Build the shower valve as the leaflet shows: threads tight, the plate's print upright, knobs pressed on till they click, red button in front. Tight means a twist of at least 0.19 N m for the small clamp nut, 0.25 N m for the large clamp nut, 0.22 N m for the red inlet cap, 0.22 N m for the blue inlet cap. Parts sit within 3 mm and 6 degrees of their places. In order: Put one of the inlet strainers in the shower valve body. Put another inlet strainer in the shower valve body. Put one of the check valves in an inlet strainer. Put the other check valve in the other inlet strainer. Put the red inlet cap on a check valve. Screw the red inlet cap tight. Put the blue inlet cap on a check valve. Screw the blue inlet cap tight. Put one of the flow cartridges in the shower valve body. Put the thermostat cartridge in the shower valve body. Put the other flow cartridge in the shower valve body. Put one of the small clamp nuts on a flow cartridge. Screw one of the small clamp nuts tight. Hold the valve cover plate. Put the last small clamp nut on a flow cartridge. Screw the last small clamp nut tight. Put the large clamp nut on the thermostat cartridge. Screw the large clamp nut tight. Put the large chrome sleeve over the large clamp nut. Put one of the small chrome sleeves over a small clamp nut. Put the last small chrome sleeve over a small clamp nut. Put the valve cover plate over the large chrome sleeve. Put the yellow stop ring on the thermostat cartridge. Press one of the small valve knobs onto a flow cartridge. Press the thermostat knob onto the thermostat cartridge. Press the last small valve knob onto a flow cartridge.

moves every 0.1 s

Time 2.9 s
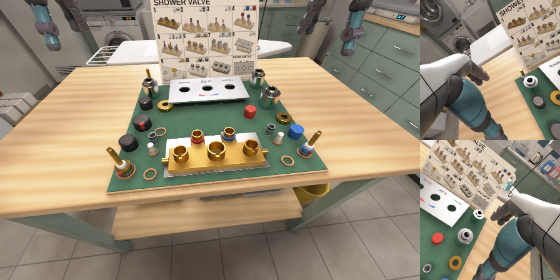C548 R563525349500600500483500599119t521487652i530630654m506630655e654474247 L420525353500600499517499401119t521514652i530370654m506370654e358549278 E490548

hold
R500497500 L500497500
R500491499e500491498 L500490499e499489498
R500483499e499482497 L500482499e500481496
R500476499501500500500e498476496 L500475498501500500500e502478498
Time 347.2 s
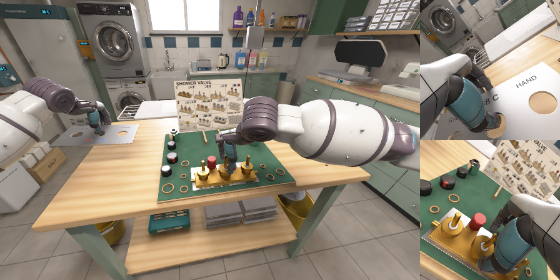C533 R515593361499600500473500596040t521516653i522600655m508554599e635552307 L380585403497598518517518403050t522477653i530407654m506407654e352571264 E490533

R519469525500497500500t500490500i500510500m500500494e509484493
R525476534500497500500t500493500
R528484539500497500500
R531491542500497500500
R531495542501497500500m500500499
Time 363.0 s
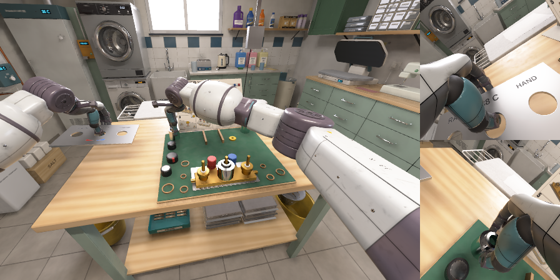C533 R453596427500600500458500591029t522524653i522592654m509554585e560552339 L380585403497598518517518403050t521477653i530407655m506407655e352571264 E490533

R513463477500501501500m500500496e525485499
R519468468e533486498
R522474462m500501497
R524480459
R524483458499501500500
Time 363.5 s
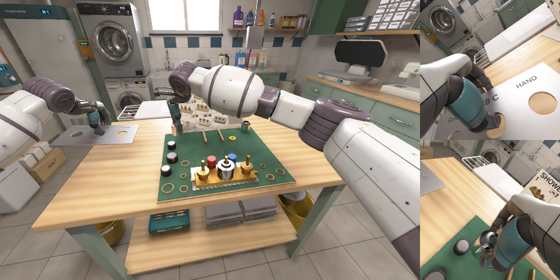C533 R463581410499600501459499591029t522524653i522592654m509555580e577546337 L380584403497598518517518403050t521477653i530407655m506407655e351571264 E490533

R525485457e535492492
R525487456e533491491
R525489455499501499500m500501499e532494490
R525492455e532496489
R525493455e532497488
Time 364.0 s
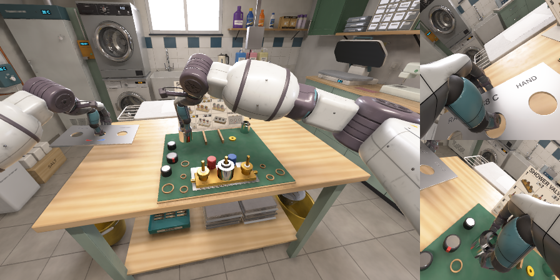C533 R476575386499600502461498592030t522524653i522592654m509556579e597544332 L380585403497598518517518403050t521477653i530407655m506407655e351571264 E490533

R525493455498501500500e529498488
R525495455e529498487
R525496456e528496486
R524496458e526495486
R520498465498501499500
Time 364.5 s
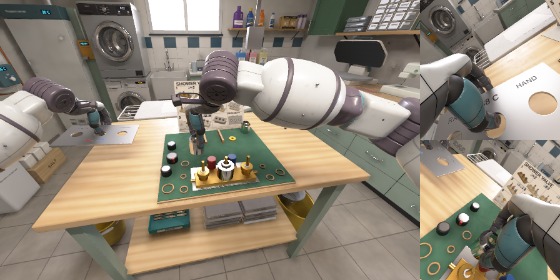C533 R489572363499600502462498593030t522524653i522592654m509556579e613542324 L380585403497598518517518403050t521477653i530407655m506407655e351571264 E490533

R514499475
R508499485
R503500493
hold
hold
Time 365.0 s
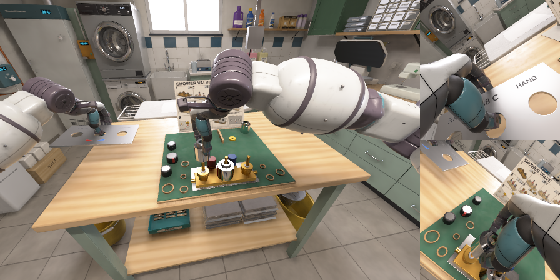C533 R493572355500600500463500593030t522524653i522592654m509556579e617542322 L380585403497598518517518403050t521477653i530407655m506407655e352571264 E490533

R500509500
R501519500
R501525500
R501525500e505510497
R501523499
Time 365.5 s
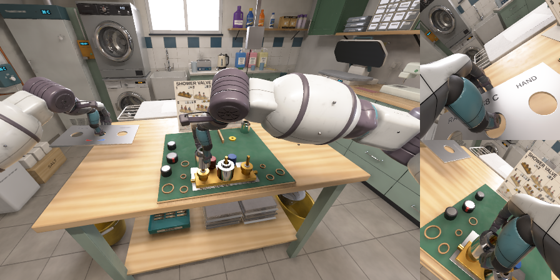C533 R494582355500600500463500593030t522524653i522592654m509556579e618547321 L380585403497598518517518403050t521477653i530407655m506407655e351571264 E490533

R501519499
R500515500
R500511500
R500511500
R500513499
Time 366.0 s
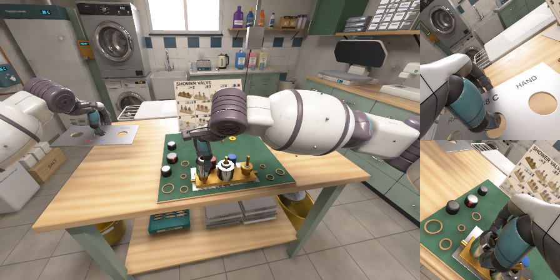C533 R494590355500600500463500593030t522524653i522592654m509556579e619551320 L380585403497598518517518403050t521477653i530407655m506407655e352571264 E490533

R500515499
R501516499
R501514500
R500511499e500502500
hold
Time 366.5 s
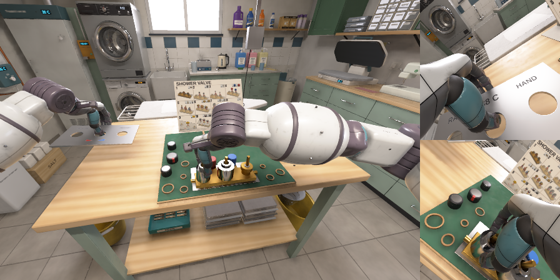C533 R494598355500600500463500593030t522524653i522592654m509556579e619555319 L380585403497598518517518403050t521477653i530407655m506407655e351571264 E490533

hold
R501501500
hold
Rt501512498i502487498
Rt500504500i500496500
Rt500499500i500501500
hold
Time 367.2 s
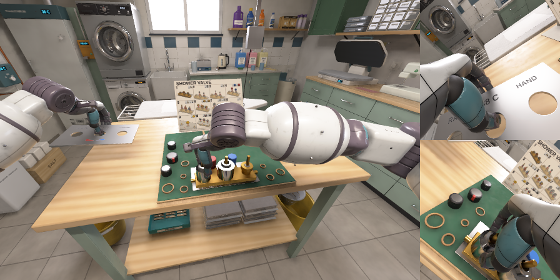C533 R494597355500600500463500593031t522523653i521594655m509556579e619554319 L380584403497598518517518403050t521477653i530407655m506407655e352571264 E490533

Rt500499500
Rt500499500i500501500
Rt500497500i500502500
Rt500493500i500507500m500499504
Rt500492500i500507500m500498508
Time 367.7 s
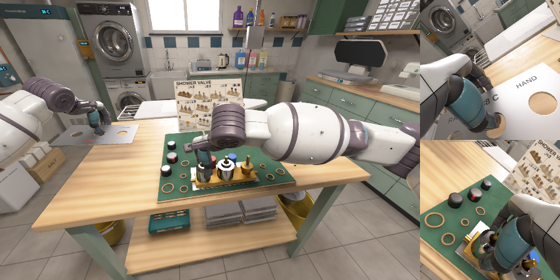C533 R494598355500600500463500593038t521518653i521599655m509555581e619554319 L380584403497598518517518403050t521477653i530407655m506407655e351571264 E490533

Rt500495500i500505500m500498509
Rm500499509 Lt502486498
Rm500500506
R500498500t500499500m500501504
R501489500t500496500i500503500
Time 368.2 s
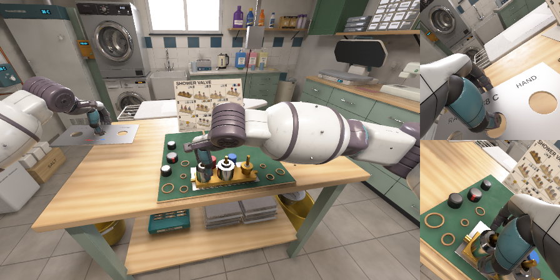C533 R494597355500600500463500593043t522514653i521602655m509554592e619554319 L380584403497598518517518403050t522477653i530407655m506407655e351571264 E490533

R502478503m500500501
R507469511i500503500
R513465521500499500500
R520470532e511484493
R526479540e514488491
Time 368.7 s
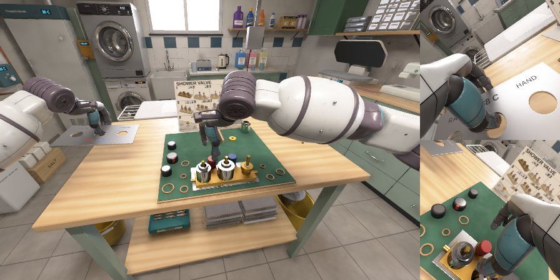C533 R501581366500600500462500592048t522511653i521605655m509554593e622548318 L380585403497598518517518403050t522477653i530407655m506407655e352571264 E490533

R528488543e513494491
R528493544500499500500e511499492
R528497545e508500494
R528501545e507501495
R528502545501500500500
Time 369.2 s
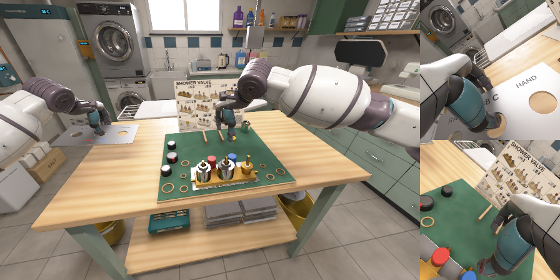C533 R516578390500600499461501592048t522511653i521605655m509554593e627546314 L380584403497598518517518403050t522477653i530407655m506407655e352571264 E490533

R528503545
R528506544501499500500
R528507544
R528508544e497501502
R528509544
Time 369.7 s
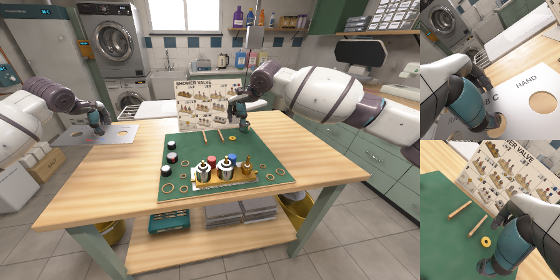C533 R531582415500600499460501591048t522511653i521605655m509554593e626548315 L380584403497598518517518403050t522477653i530407655m506407655e351571264 E490533

R528509544 Lt500486498
R527511544501499500500
R527511544
R527511543
R525511541501500499500e482501511
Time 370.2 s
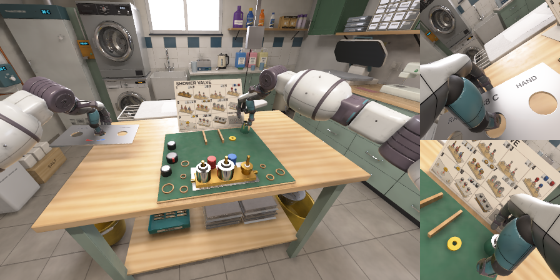C533 R546588439499600499458501591048t522511653i521605655m509554593e619551320 L380585403497598518517518403050t522477653i530407655m506407655e351571264 E490533

R524511538e481500511
R518509530e483502509
R511507520e487502507
R505503509
R501500502
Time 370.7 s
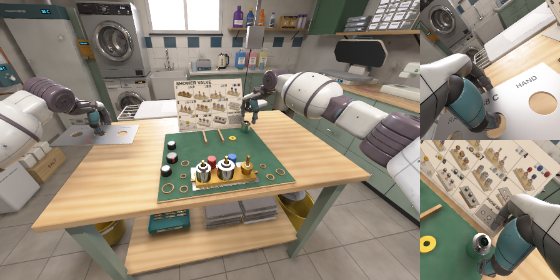C533 R553591451500600499458501591048t522511653i521605655m509554593e611551325 L380585403497598518517518403050t521477653i530407655m506407655e352571264 E490533

hold
hold
R498509502
R495517505
R495519504501499500500
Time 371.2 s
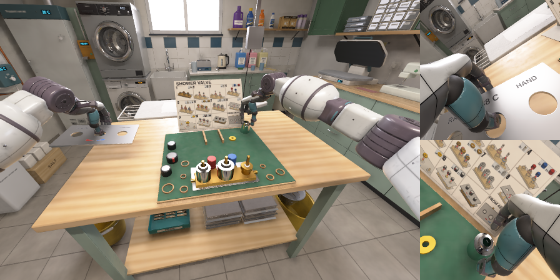C533 R552596452500600500458500591048t522511653i521605655m509554593e610553325 L380585403497598518517518403050t521477653i530407655m506407655e351571264 E490533

R497516502
R499513500
R500511499
R500507500
hold
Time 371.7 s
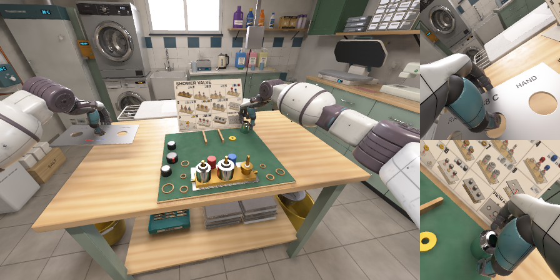C533 R552602452500600501457499591048t522511653i521605655m509554593e609556325 L380584403497598518517518403050t521477653i530407655m506407655e351571264 E490533

hold
Rt500503500i500498500
Rt500507500i500495500
Rt500510500i500491500
Rt500511500i500490500
Rt500510500i501489500
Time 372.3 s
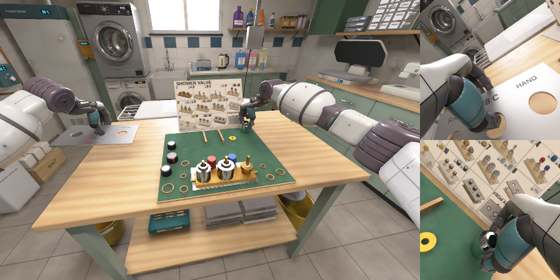C533 R552602453500600501458499591033t521521653i521595655m509554593e609556325 L380585403497598518517518403050t521477653i530407655m506407655e351571264 E490533

Rt500501500i500498500
Rt501506499i501494499m500500498
Rt501512498i501488498m500499496
R500499499t501515498i502485498
R500491497t501516498i502484498m500500496
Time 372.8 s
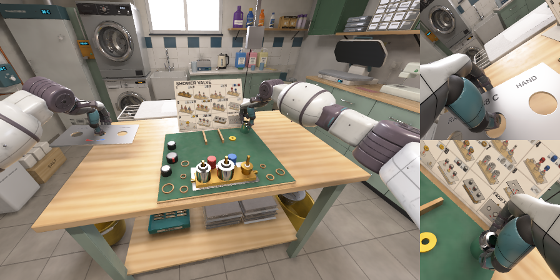C533 R552601452500600501458499591029t522524653i522593654m509553589e609556325 L380585403497598518517518403050t521477653i530407655m506407655e351571264 E490533

R499481492i502484497m500500496e508489497
R496476478500501500500t501516497i502483497m500500496
R494477463m500500496
R493479455
R492480452m500500496
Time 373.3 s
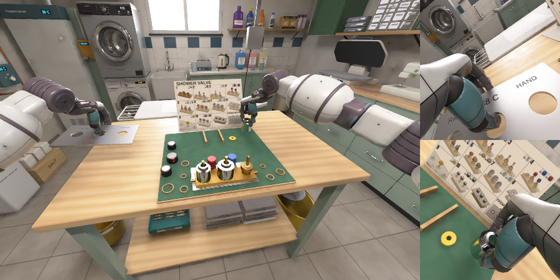C533 R549590436500600502459499591029t522524653i522592654m509554583e621552319 L380585403497598518517518403050t521477653i530407655m506407655e351571264 E490533

R491483451499501500500e529490480
R491484450
R491484450m500501498
R491484450
R492484449499501501500
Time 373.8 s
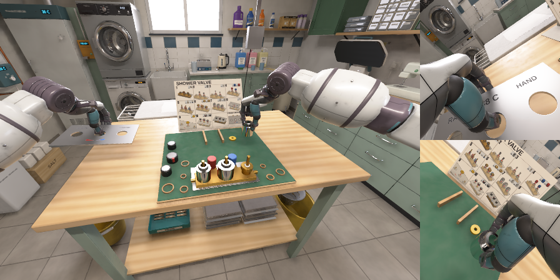C533 R544581409500600502460498592029t522524653i522592654m509555579e635548307 L380584403497598518517518403050t521477653i530407655m506407655e351571264 E490533

R492485449t500516497m500501499e520492481
R491486449e517490483
R490487449498500500500
R491488449
R491488450498501500500
